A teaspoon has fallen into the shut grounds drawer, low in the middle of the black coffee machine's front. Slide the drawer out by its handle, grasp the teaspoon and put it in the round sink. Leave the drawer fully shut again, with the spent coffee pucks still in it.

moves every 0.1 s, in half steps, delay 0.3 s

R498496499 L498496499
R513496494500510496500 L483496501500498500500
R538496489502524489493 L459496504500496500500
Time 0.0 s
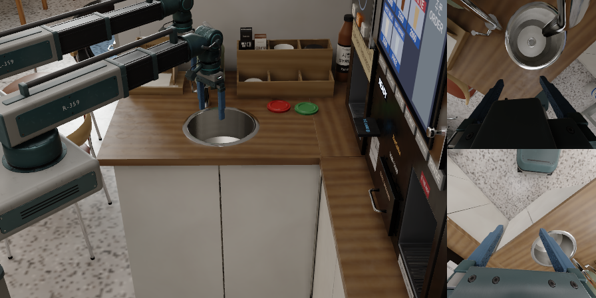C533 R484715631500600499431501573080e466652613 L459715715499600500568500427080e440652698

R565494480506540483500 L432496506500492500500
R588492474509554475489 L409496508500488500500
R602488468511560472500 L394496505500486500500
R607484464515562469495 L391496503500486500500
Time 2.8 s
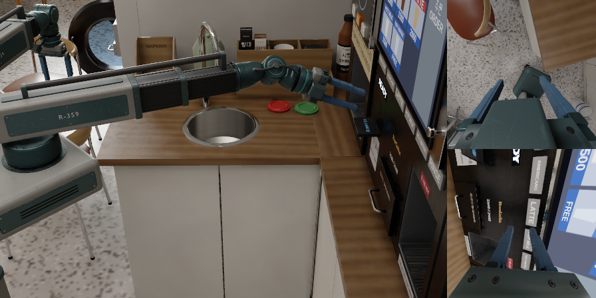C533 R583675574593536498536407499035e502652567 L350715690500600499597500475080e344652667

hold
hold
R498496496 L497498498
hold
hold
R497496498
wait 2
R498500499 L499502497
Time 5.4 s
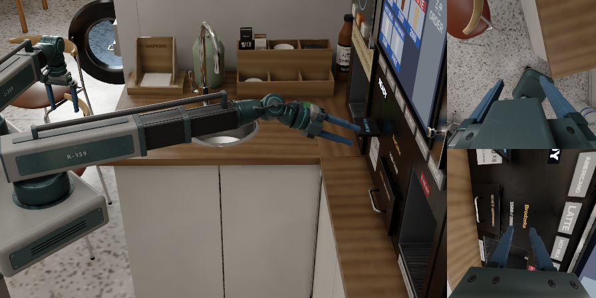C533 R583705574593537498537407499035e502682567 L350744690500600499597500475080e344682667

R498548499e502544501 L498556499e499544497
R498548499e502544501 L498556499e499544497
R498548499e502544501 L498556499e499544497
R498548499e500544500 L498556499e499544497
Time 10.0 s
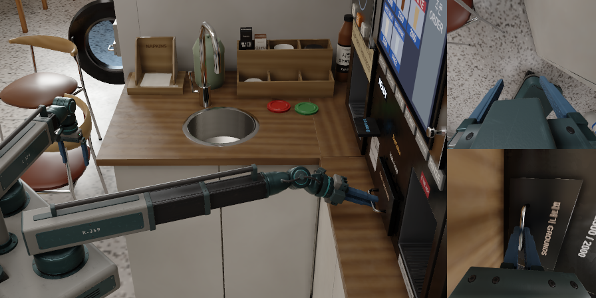C533 R603759573594535497535406499009e521737567 L350800690500600499597500475080e344737667

R481502500
R460502500
R437502502
R422502502
R415502502
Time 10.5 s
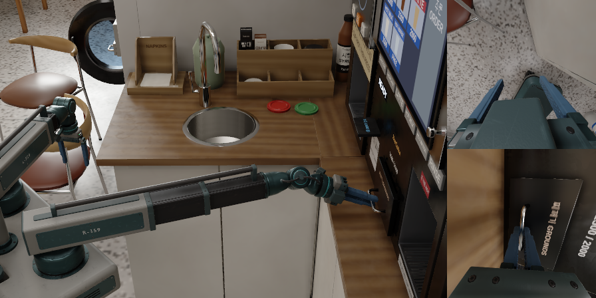C533 R602759573594535497535406500009e520737567 L350800690500600499597500475080e344737667

R414502504
R414502504
R414502504
R414502504
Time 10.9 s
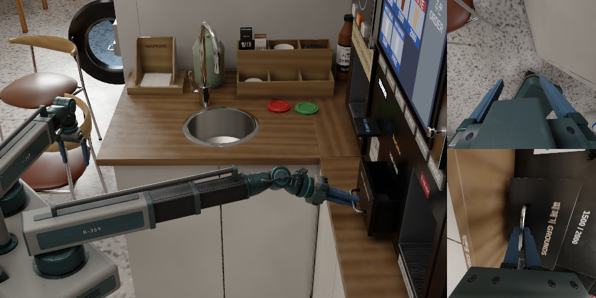C533 R585759573594535497535406500009e501737567 L350800690500600499597500475080e344737667

R414502504
R414502504
R417502503
R433502504
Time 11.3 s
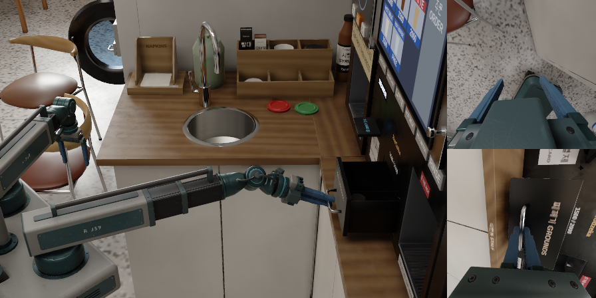C533 R567759573594535496535406500009e484737567 L350800690500600499597500475080e344737667

R450502504
R467502503
R475502503502498501527
R484502502
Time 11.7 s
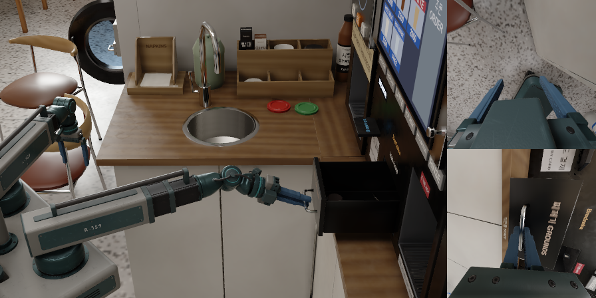C533 R553759574594535496535406500009e473737566 L350800690500600499597500475080e344737667

hold
hold
R499500502502500501500
hold
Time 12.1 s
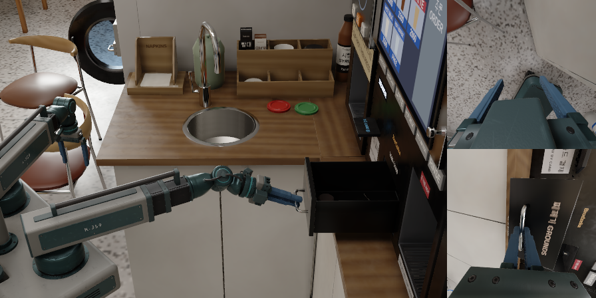C533 R548759574594535497535406500010e467737566 L350800690500600499597500475080e344737667

R496498500
R481498500
R464498501
R455498500
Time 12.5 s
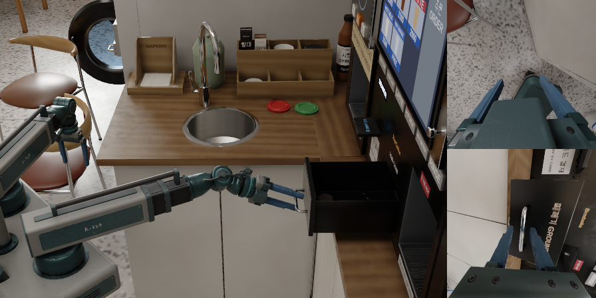C533 R548759575593535497535406499036e467737566 L350800690500600499597500475080e344737667

R456498498
R472498499
hold
R500498500
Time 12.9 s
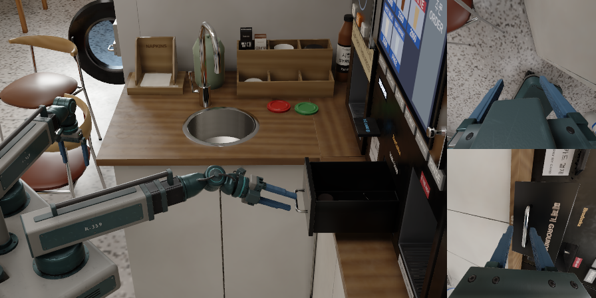C533 R542759575593536497536407499036e461737565 L350800690500600499597500475080e344737667

hold
hold
R498492499 L500492500
R498482499e500484500 L500482500e501484498
R498470499e500472500 L499470497e499472497
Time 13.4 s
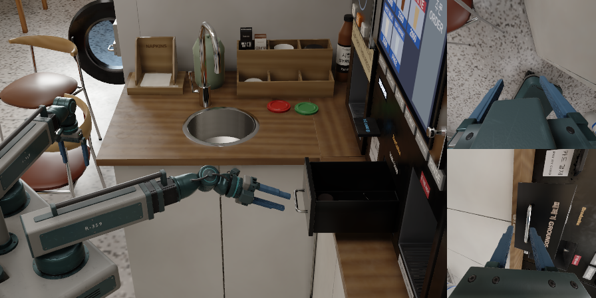C533 R538759575593535497535407499036e458737565 L350800690500600499597500475080e344737667

R501460498e500462500 L499460497e499462497
R501452498e500458500 L498450499e499458497
R498442499e498454499 L500442500e500454500
R498440499e496454500 L500440500e501454498
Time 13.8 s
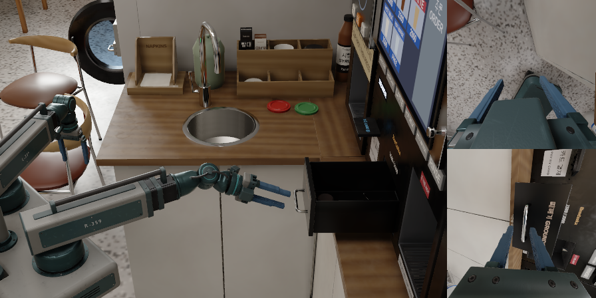C533 R538756575593535497535407499036e458734565 L350797690500600499597500475080e344734667

R498444499e498456499 L498440499e499456497
R500444500e498456499 L498438499e499456497
R498446499e498456499 L498440499e499456497
R498448499e500456500 L500440500e501456498
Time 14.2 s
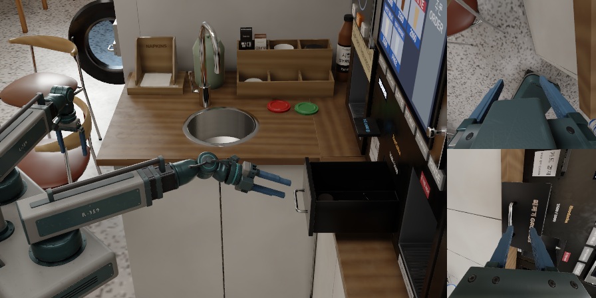C533 R538746575594534497534406499036e458724565 L350787690500600499597500475080e344724667

R499450497e500456500 L500440500e499456497
R499446497e500456500 L499438497e499456497
R498446499e500456500 L499440497e499456497
R498448499e500456500 L498440499e499456497
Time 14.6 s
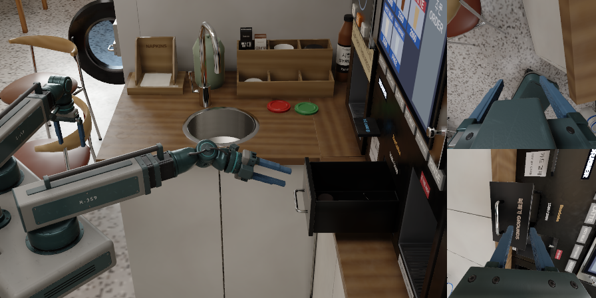C533 R538735575594534497534406499036e458714565 L350777690500600499597500475080e344714667

R500450500e500456500 L500440500e500456500
R501448498e500456500 L498440499e499456497
R498448499e500456500 L498440499e499456497
R498446499e498456499 L498440499e499456497
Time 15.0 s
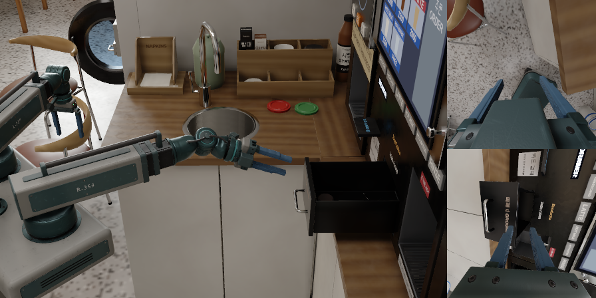C533 R538726575594534497534406499036e458704565 L350767690500600499597500475080e344704667

R498448499e500456500 L500440500e501456498
R498452499e500456500 L500444500e501456498
R499462497e503456499 L498454499e499456497
R499474497e503470499 L499468497e499470497
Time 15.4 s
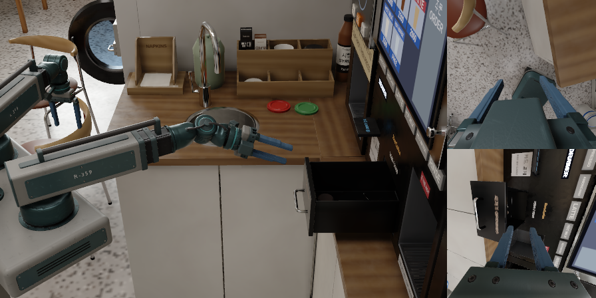C533 R538716575594534497534406499036e458694565 L350757690500600499597500475080e344694667

R498488499 L499486497
R500496500
hold
hold
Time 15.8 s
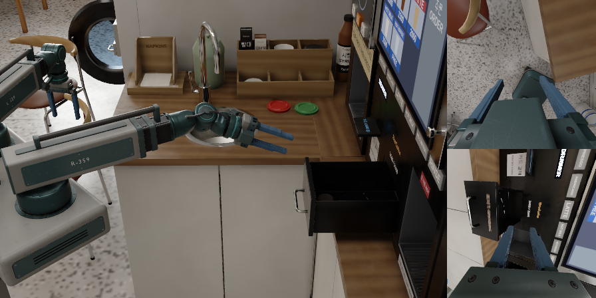C533 R538708575593536497536407499036e458685565 L350748690500600499597500475080e344685666

hold
R517506496500502504500
R537518495498504511500
R558532495498506518500
R573538494499506521500
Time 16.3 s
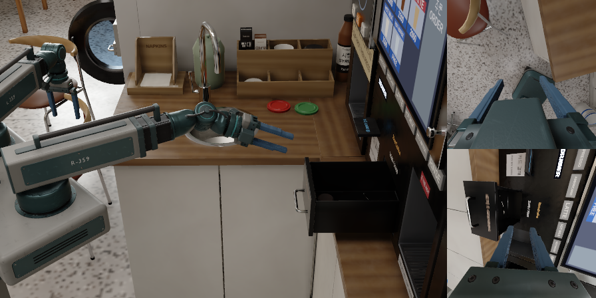C533 R539708575594535497535406499036e458685565 L350748690500600499597500475080e344685666

R578542493499506523500
R578544493500504526500
R577544495500502526500
R576542497501500524500
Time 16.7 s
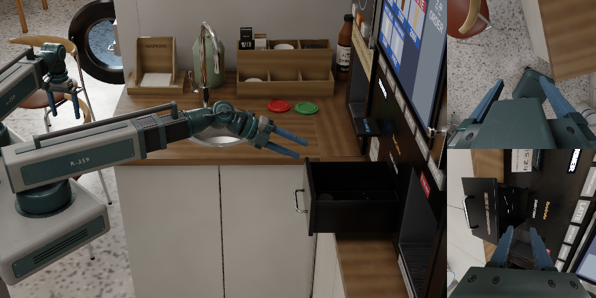C533 R550714574589545493545411498036e472685568 L350748690500600499597500475080e344685666

R576540497503500525500
R578540498504498527500
R578538498504494527500
R574534500505494525500
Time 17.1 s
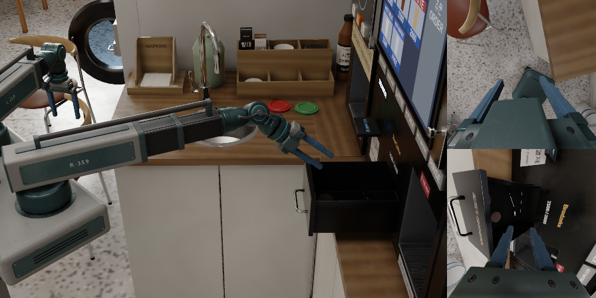C533 R569725573578562491562422498036e500685570 L350748690500600499597500475080e344685666

R559526500506494520500
R540516500505494515500
R520506499
hold
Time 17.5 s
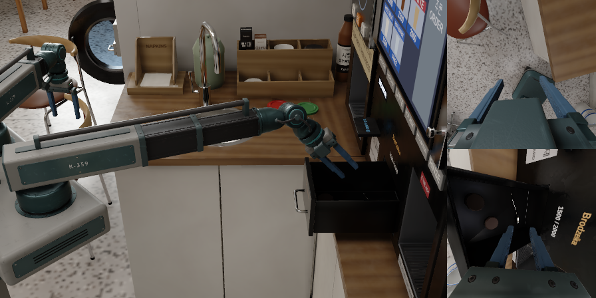C533 R584732573567574495574433497036e518685568 L350748690500600499597500475080e344685666

hold
hold
R511500502492494505496
R527506506483486508489
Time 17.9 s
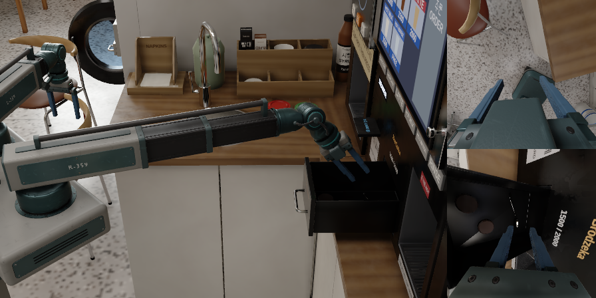C533 R590735573561579499579439498036e527685567 L350748690500600499597500475080e344685666

R543510511474476511500
R547510512470472514486
R542508508472476513500
R530504505482482510500
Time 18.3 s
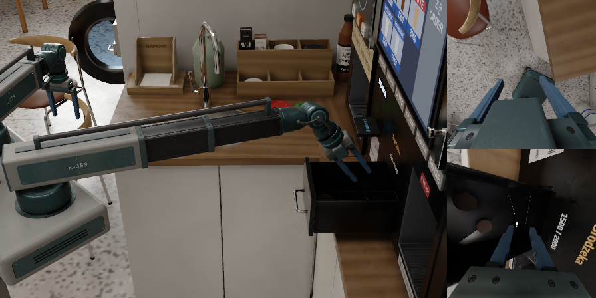C533 R592736574559580497580441505036e531685569 L350748690500600499597500475080e344685666

R513500501491490506500
hold
hold
hold
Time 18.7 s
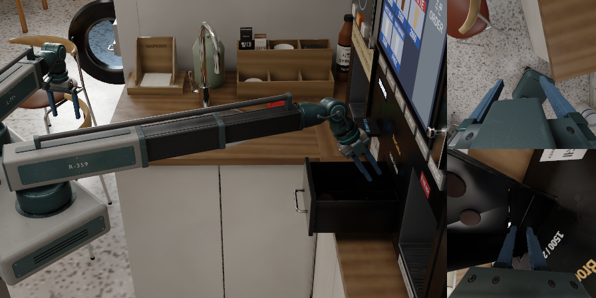C533 R601738576553584491582451530022e544685574 L350748690500600499597500475080e344685666

R500496500
R500504500e501510503 L498506499e500510500
R498520499e499524502 L498522499e501524498
R498538499e502538501 L498540499e501538498
R498550499e504546500 L498552499e501546498
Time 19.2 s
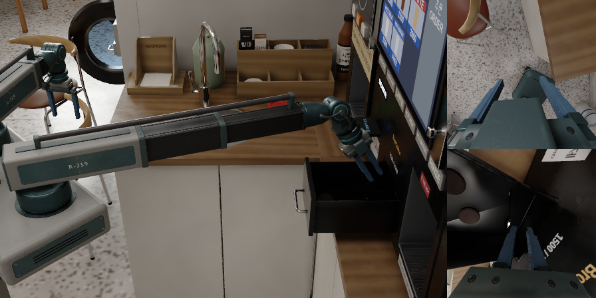C533 R602739576552585491582453532022e545685575 L350748690500600499597500475080e344685666

R498554499e507546500 L498556499e498546499
R497552498499500497500e504544500 L498556499e500544500
R497550498e502544501 L498556499e500544500
R498546499e500544500 L498554499e500544500
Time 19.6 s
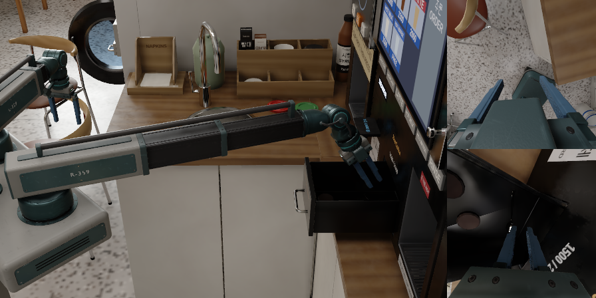C533 R602747576551585491583454532022e546695575 L350756690500600499597500475080e344695666

R498538499e494544501 L498544499e500544500
R498522499e494528501 L498526499e498528499
hold
R498494499
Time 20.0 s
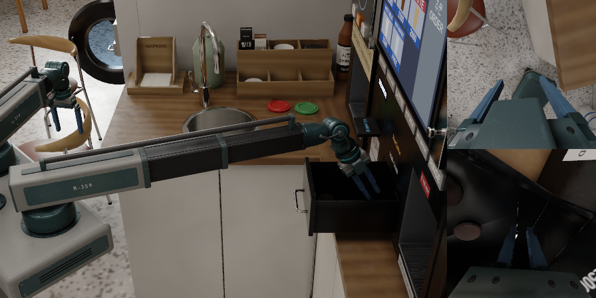C533 R602756576551585491583454532022e546702575 L350765690500600499597500475080e344702666

hold
hold
R504496500
R509498501
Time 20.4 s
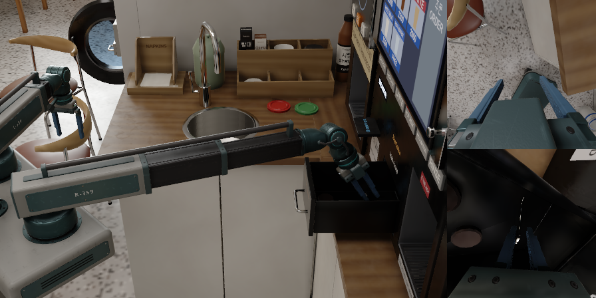C533 R602759576553585491582453532022e545706575 L350769690500600499597500475080e344706666

R507504500501500506500
R501510498502500511500
R498512499503500514500
R498512499503500514500
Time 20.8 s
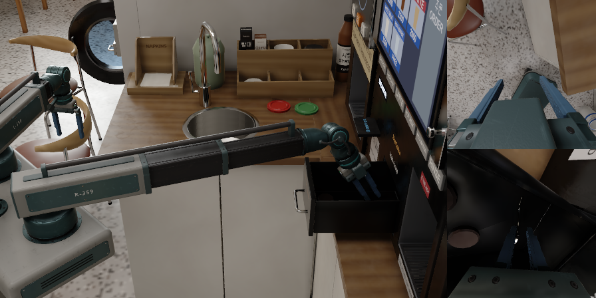C533 R603760576551585491583454532022e548706575 L350769690500600499597500475080e344706666

R498510499502500516500
R498510499502500516500
R498510499503500514500
R498508499503500514500
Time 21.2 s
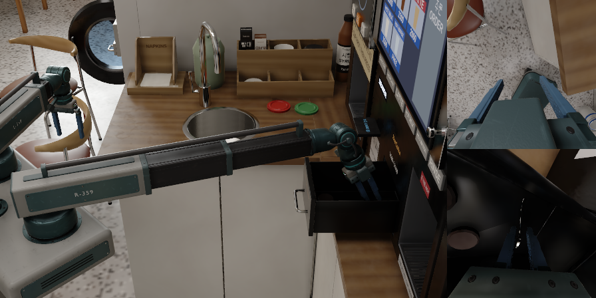C533 R603763576543590492587461531022e552706574 L350769690500600499597500475080e344706666

R498506499502500511500
R498502499502500508500
R498500499
hold
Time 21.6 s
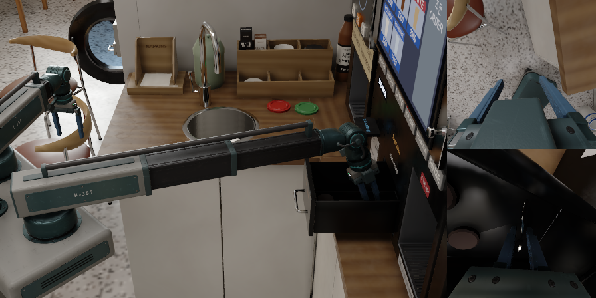C533 R603765576533594494590470530022e558706574 L350769690500600499597500475080e344706666

hold
R498498499500500500479
hold
hold
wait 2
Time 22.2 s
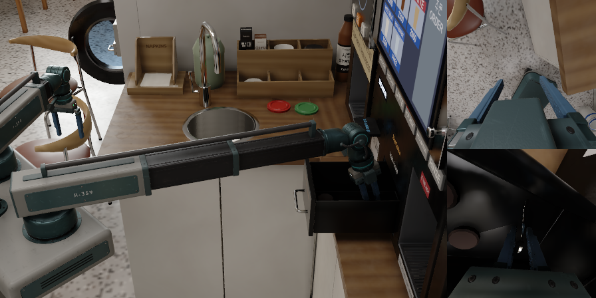C533 R603766576531595494591472530021e560706573 L350769690500600499597500475080e344706666

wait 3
R500492500 L498494499
R500480500e497484501 L498482499e498484499
R498462499e497468501 L498466499e498468499
R496448500e494458501 L498450499e500458500
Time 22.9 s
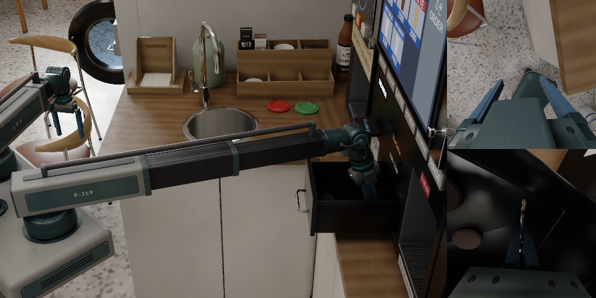C533 R603766576531595494591473530005e560706573 L350769690500600499597500475080e344706666

R498438499e490454501 L498440499e500454500
R498436499e492454502 L498438499e500454500
R498438499e494456501 L498440499e500456500
R498442499e500456500 L497442501e500456500
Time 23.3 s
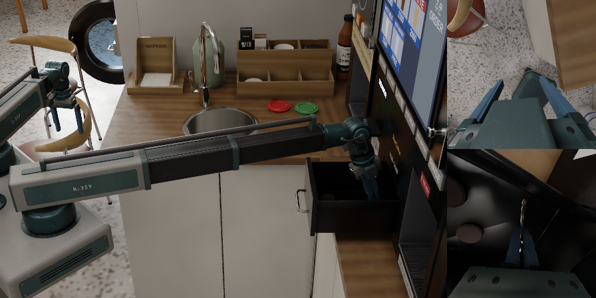C533 R603760576531595494591472530005e560700573 L350763690500600499597500475080e344700666

R498454499e507456500 L497452501e500456500
R498470499e506472499 L498470499e501472498
hold
hold
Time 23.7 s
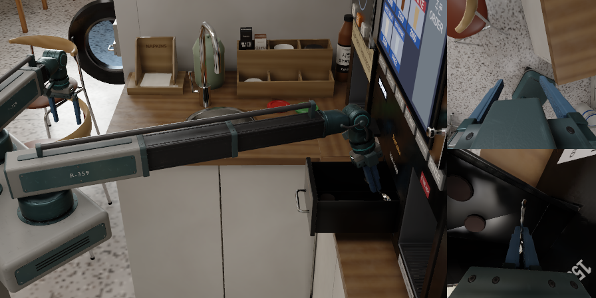C533 R603749576532594494591471530005e559690574 L350753690500600499597500475080e344690667

R498498499
hold
hold
R493494496493500496500
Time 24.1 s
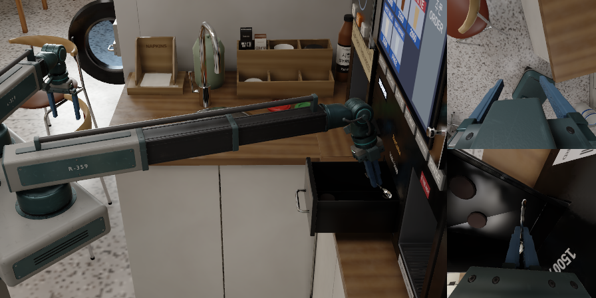C533 R603746576531595494591472530005e560686573 L350749690500600499597500475080e344686666

R486488489487502491500
R479480484478502486500
R474472481470502483500
R472466484467500481500
R471458486466500478500
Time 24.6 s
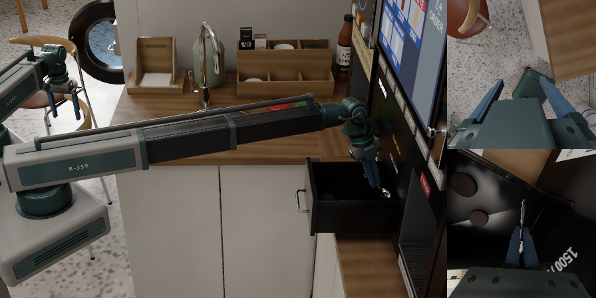C533 R601744574536592486590470532005e555686576 L350749690500600499597500475080e344686666

R472452492467500477500
R471448498469498475500
R470444509471496474500
R468440517471494474500
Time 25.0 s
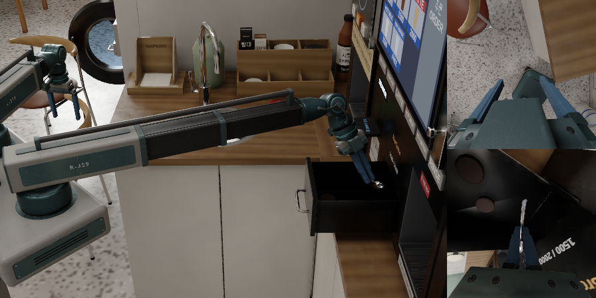C533 R596738572547582467586466539005e545686583 L350749690500600499597500475080e344686666

R461438534474492474500
R455438554476488475500
R450456575486486481500
R450478589495486490500
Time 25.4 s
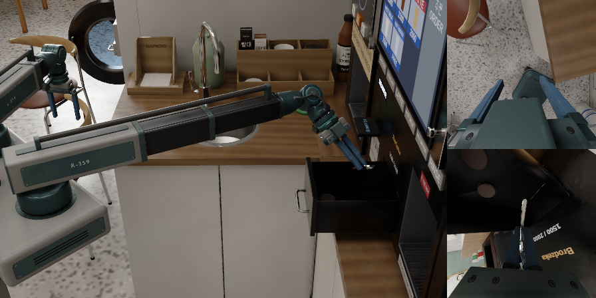C533 R589725576564561453576460551005e526686594 L350749690500600499597500475080e344686666

R450502596503486499500
R452520597509484508500
R453534596514484516500
R451540594516486520500
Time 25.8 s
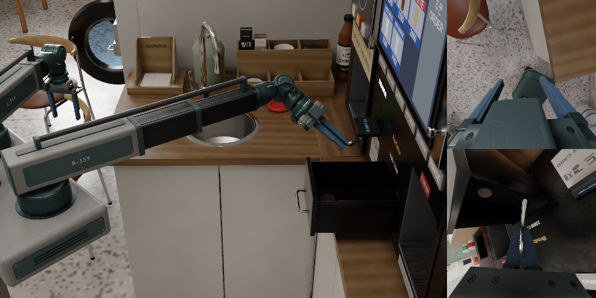C533 R579720591573552456568457560005e514686604 L350749690500600499597500475080e344686666

R448542595518488521500
R446542594518486521500
R443540592516486523500
R440538592518486524500
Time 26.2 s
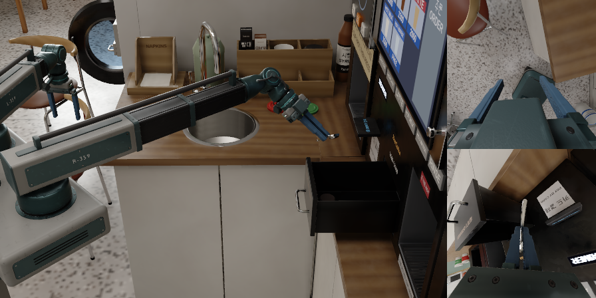C533 R569727612570564469566459563005e506686616 L350749690500600499597500475080e344686666

R438534593519486522500
R436530592518486521500
R434526591518486521500
R433524590518486521500
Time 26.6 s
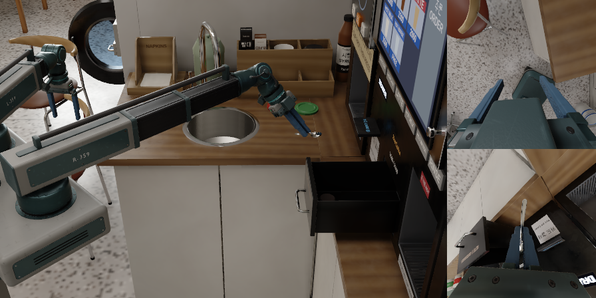C533 R557736632560578485566461564005e501686625 L350749690500600499597500475080e344686666

R431520589516488520500
R428516589516488520500
R426514588516488520500
R423510586517488518500
